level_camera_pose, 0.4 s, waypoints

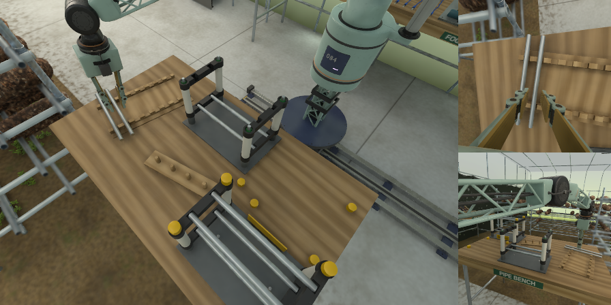R -453 690 664, -10 99 -8, 82 13 57, 34. Camera 777, 1 85 53, 100 -1 0
R387673416490599492582513557034

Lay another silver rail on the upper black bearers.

R386685416489599492581514556034
